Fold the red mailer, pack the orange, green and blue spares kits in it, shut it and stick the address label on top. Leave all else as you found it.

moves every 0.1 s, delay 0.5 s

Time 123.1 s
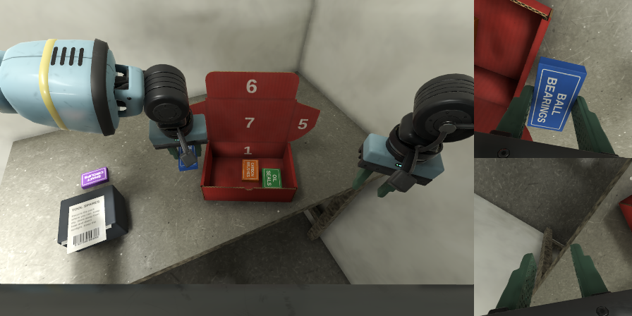C552 R570604308500600500407500536040e632528265 L474608336497598521401500486044e407534297 E500552

L499499501
hold
hold
hold
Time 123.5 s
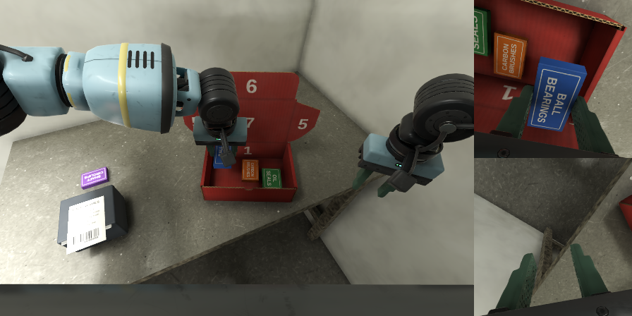C552 R570604308500600500407500536040e632528265 L492611339500598522400500501044e423537302 E500552

hold
L501499500
hold
L500500500
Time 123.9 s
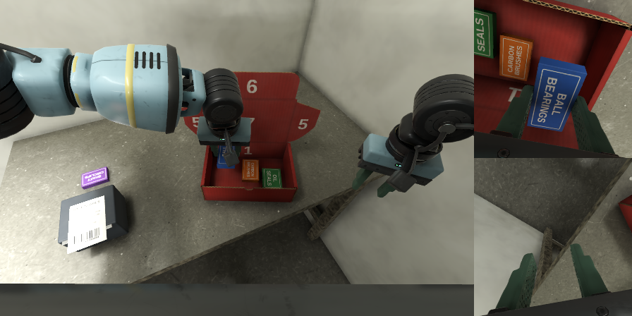C552 R570604308500600500407500536040e632528265 L493611339501598522400500501044e423537302 E500552

hold
hold
L500518500
L500537500
L500545499
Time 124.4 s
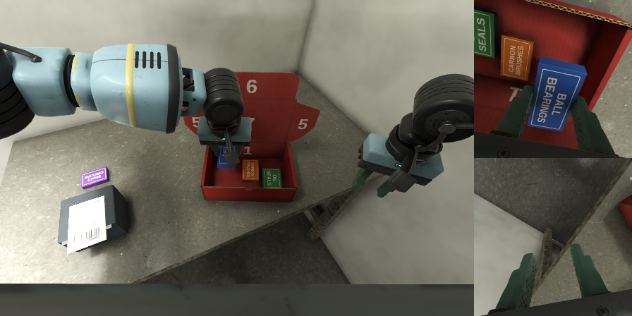C552 R570604308500600500407500536040e632528265 L493611339501598522400500501044e423537302 E500552

L500541500e507522501
L500533499
L501523500501500500509
L500512500
hold
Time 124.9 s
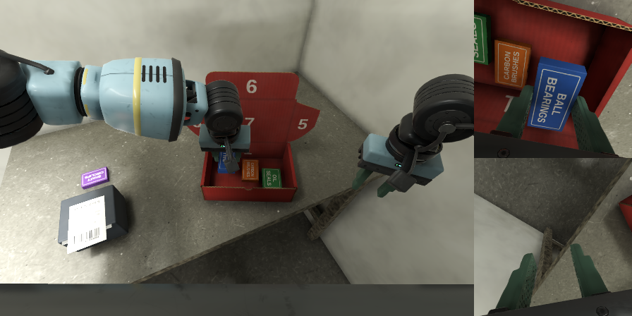C552 R570604308500600500407500536040e632528265 L493624339501598522400500501044e425545302 E500552

hold
hold
hold
R498497509498507503500 L500478500
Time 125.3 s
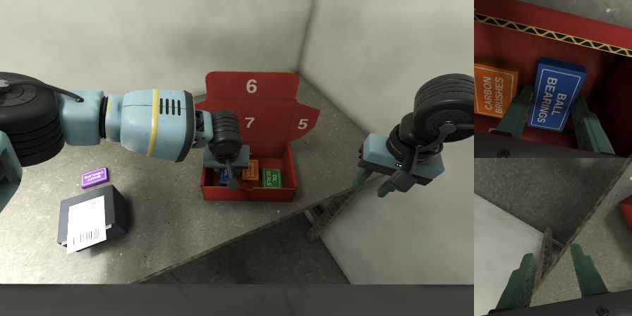C552 R570604308500600500407500536040e632528265 L493635339500597522400500501053e427551302 E500552

R496494518497513505500 L500457500e493474500
R495493522497515505500 L497451500e491469499
R494494521496516505500 L492457498499502500497e486473497
R494494521496516505500 L482463497497509502500
R495493521497515505497 L473469495495517503497
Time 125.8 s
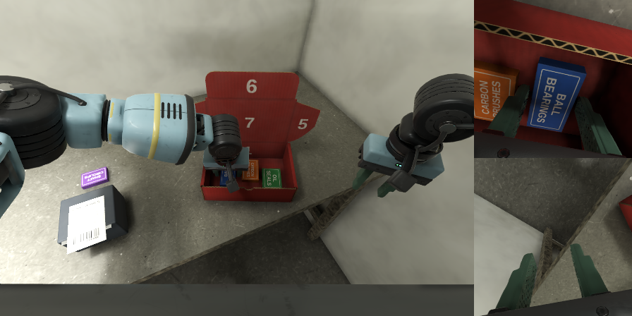C552 R570604309499600500407500537040e632528266 L493634339500597522400500501053e426549302 E500552

R495493521497515506497 L464477492493522503500
R494493521497515506500 L457483491492525503497
R495493521497515505500 L453485490492526503500
R495494521497516505500 L453486490492527504497e465492483
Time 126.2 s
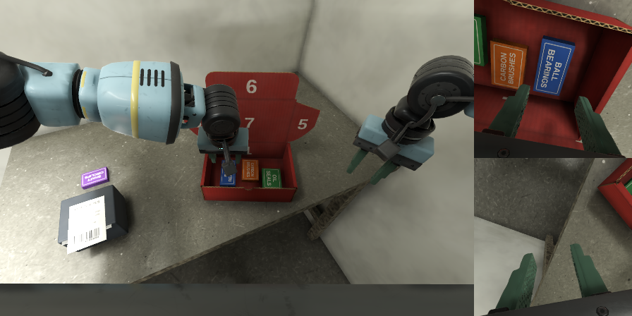C552 R568601318491599495419495559040e628528270 L490614339501598522400500504050e419537301 E500552

R495493521497516505500e492499509 L458486494493527504500
R495493521496515505500e492498508 L465486500494526503497
R495493522497515505500e492499508 L476487509498526497500
R495495521497515505500e492502509 L487489517502526491500
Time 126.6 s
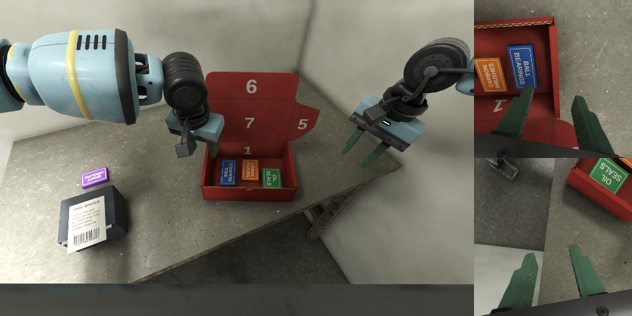C552 R566598327481598493435493576037e626528274 L473604335503599511408498538044e402534295 E500552

R495494521497516505500e493501507 L497489524505526488500
R495493521497516505500 L504490529505526486500
R495492521497515506500 L506490532505526486500
R495495521496515506500 L506491532506525486497
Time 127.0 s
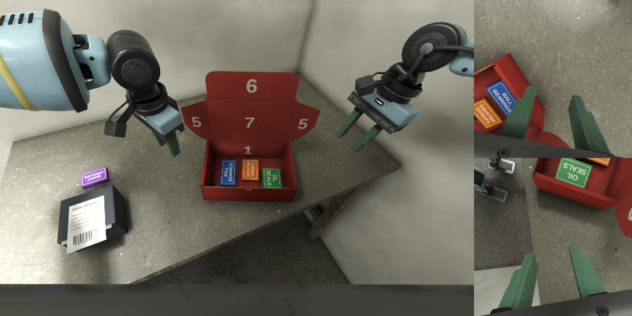C552 R563595337472596494456493590037e622528278 L456597333502600502430500572038e392531289 E500552

R495494521496515505500 L507489532506525486500
R496494520497514504500 L506491529505524487500
R497496512499509503500 L504495517504515492500
hold
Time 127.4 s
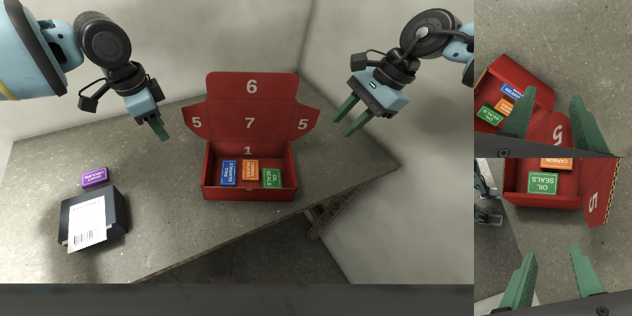C552 R560592347462593497482496598037e619529281 L456592346526597503469505595038e390536288 E500552

L500499500
R500500499500500500500 L499500500500500500500
hold
hold
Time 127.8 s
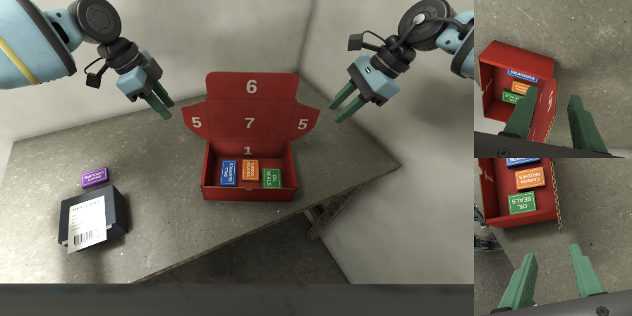C552 R559590355457590501501500600037e615530284 L458588358543590499500501600035e395541292 E500552

R492512501500500500495 L510511499500500500496
R483523501500499500491 L519522498501499500492
R479529502 L522528498
R480526502500499499500e488507510 L520524498e509507505
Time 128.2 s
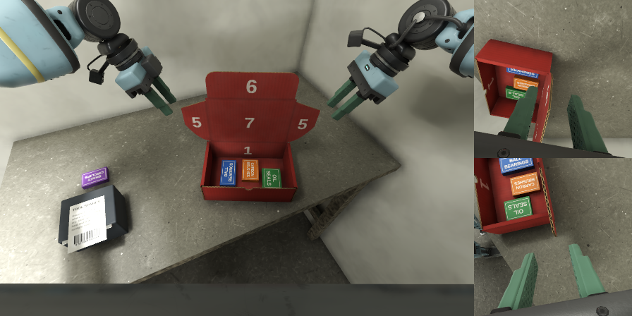C552 R558590355456590502502499600037e616530284 L458588358544590500501500600035e395542292 E500552

R488516500e492503506 L512515498
Re498499501 L504504499
R500499500
R500500500501500500472 L500500500500500500472
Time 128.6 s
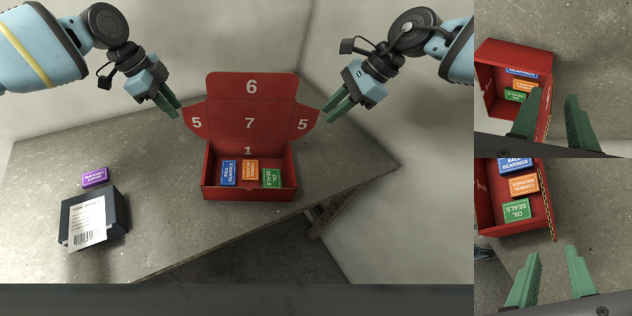C552 R554596355456590501501500600028e612533287 L463594358544590500500499600027e398545294 E500552

hold
hold
hold
hold
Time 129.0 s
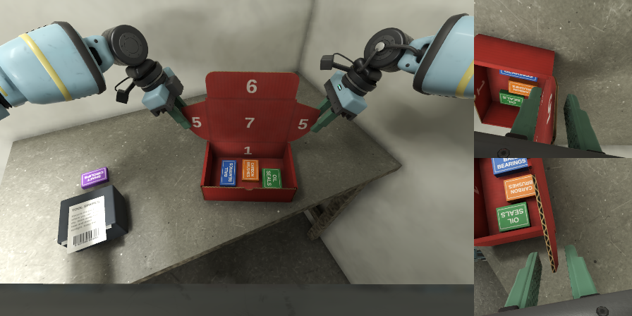C552 R549602355457590501501500600028e610534289 L468599357544590501500499600027e399546294 E500552

hold
R499500495501507501500 L500500496502492500500
R499500491502515501500 L500500492503484500500
R498501489502518501500 L501500489503482499500
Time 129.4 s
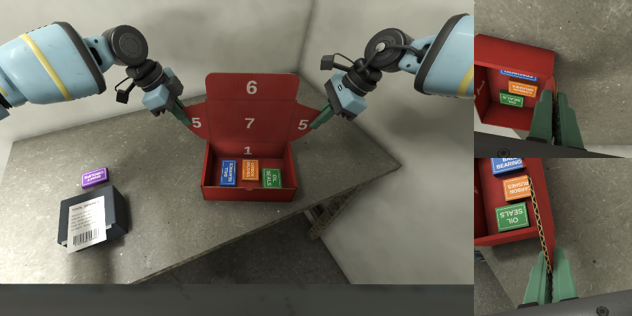C552 R549602355457590501501499600002e610534289 L467599357544590501500499600002e399546294 E500552

R498501489502518501500 L502500490503482499500
R497501490502518501500 L503500491503483499500
R496501490501518502500 L503501491503483499500e490491493
R496502490501518502500e505491493 L504501491503482499500
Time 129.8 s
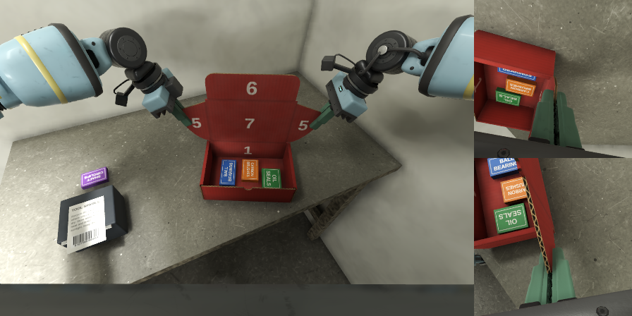C552 R549602354457590508512497599002e614532286 L467599355543590508488497599002e395545292 E500552

R495502490501518502500e507499493 L505501491503482498500
R495502490501518502500e507507495 L505501491503483498500
R494502491502518502500e507511496 L506501492503483498500
R494503492502518502500 L507501493504483498500
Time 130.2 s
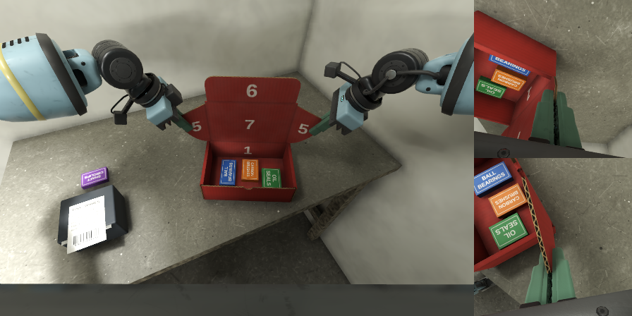C552 R548602349460588524539493592002e618527281 L468600351541589522462494592002e389543288 E500552

R494503493501518502500 L507501493504483498500
R493503493501518502500 L507501493503483497500
R493504493501518502500 L508501494503483497500e507502505
R493504494501518503500 L508501495504483497500e511502507
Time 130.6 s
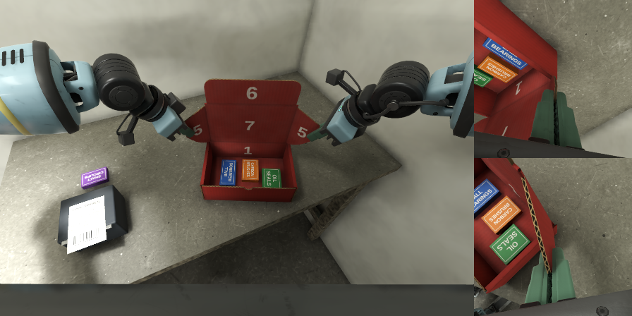C552 R546603345466586538563490577002e622528278 L470601347535587536439492578002e387540287 E500552

R493504495502517503500 L509501495504483497500
R493504495501517503500 L509502495504483496500
R492504495501518503500 L509501496504483496500
R491504496501518503500 L509501497504483496500
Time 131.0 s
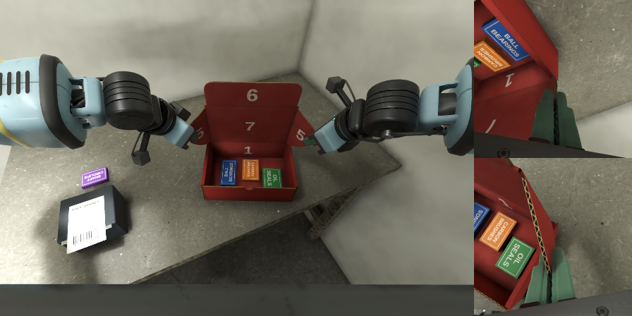C552 R544603342475583550582491556002e621529279 L473601344526584547419492559002e389541288 E500552

R492504497501517503500 L509501498504483496500
R492504497501517504500e483506514 L509501498504484496500e519507509
R492504498501517504500 L509501498504484496500e520506509
R491504499501517504500 L509501499504483495500e521508509
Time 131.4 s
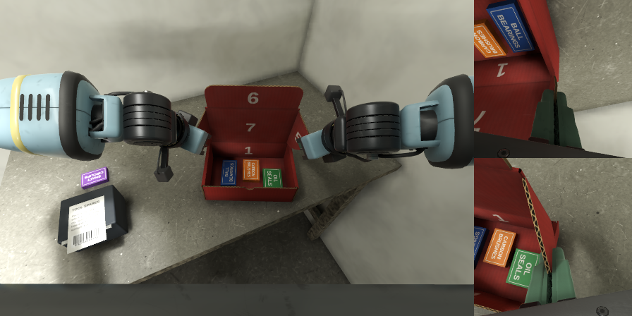C552 R540604340486579559595493532002e617533283 L476602341516581557406494535002e394544292 E500552

R492504499502516504500 L509501499505484495500
R496507497506509502500 L506504497509492497500
R500509495510502500500e494507504 L502507496513499499500
R501511494512499498500e495507504 L500508495514502500500
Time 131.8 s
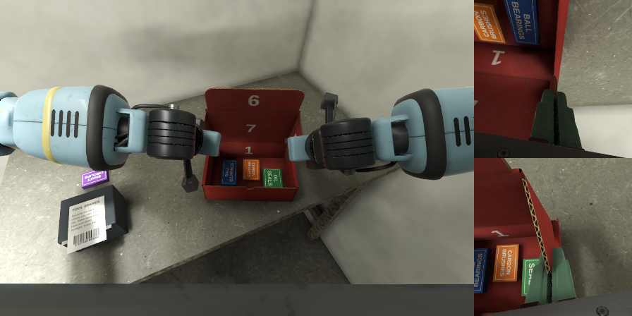C552 R537605338497576564600499506002e610536289 L479603340504578562400498509002e402548296 E500552

R501511495511498498500e495512503 L500508495514503501500
R501510496510498499500e497514502 L500507496512502501500
R498510495508498499500e487499507 L500505497511502500500
R498509496506499499500e465468515 L500505497509502500500
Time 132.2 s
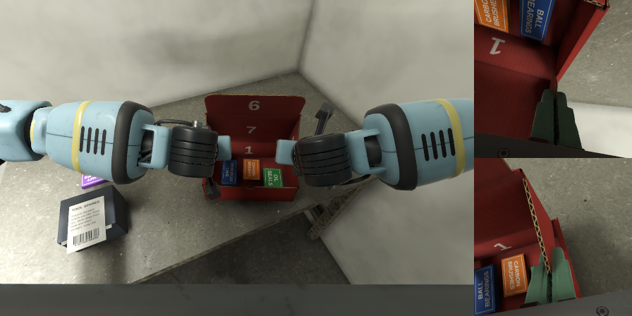C552 R535607337504569573600503491002e604540293 L481605338498570571400503495002e407552297 E500552

R500506498503499499500e466463512 L500503498506502500500
R502503500500499499500e484481504 L501501499
hold
hold
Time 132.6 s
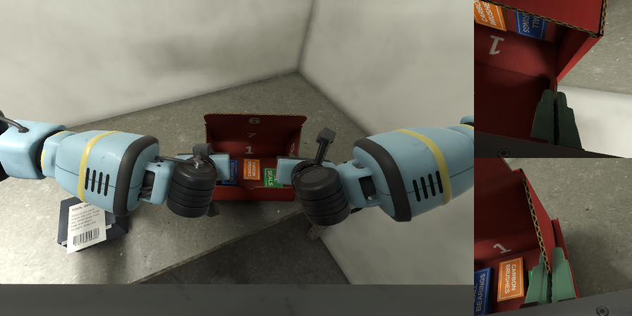C552 R535611335503554584600503494002e601543295 L481609337499556583400502498002e408557297 E500552

R501502501499499499500e497494500 L501499501501500500520
R501502501499497498500e493489500 L500500498500501500517
R501502501 L499503485494502501500
L494505474488503502500
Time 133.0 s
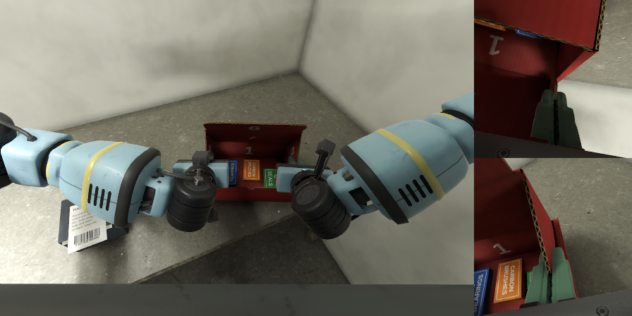C552 R535611334503551586600502495002e592533298 L481610336500553585400502499002e408558297 E500552

L480497482486503502500e475487492
L467489495486504504512e462474487
L468479502487511511500e464463485
L475470503487519518519e471456485
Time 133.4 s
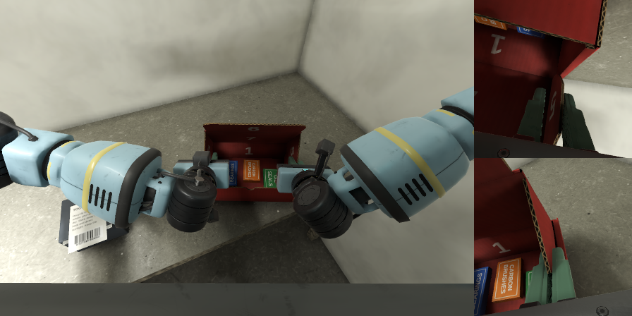C552 R535612335501551586600501498002e590531299 L481611334501556583400501500019e408559297 E500552

L483465504487523520500e482453487
L488464506487523520509
L493466513487525518500
L498469520486526515508
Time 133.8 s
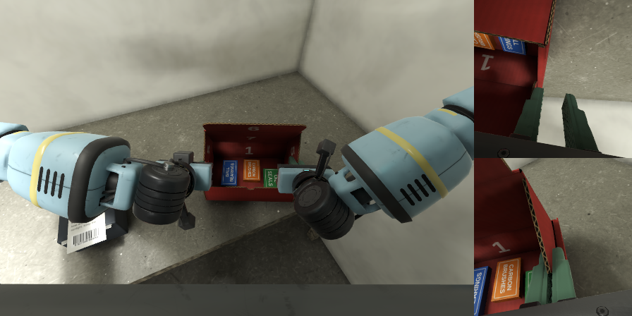C552 R535611334501551586600501498002e591531298 L470605328502572570401493511031e395548292 E500552

L502473528485527513500
L506476533484528512509
L508477535484528511500
L509477534485528511508
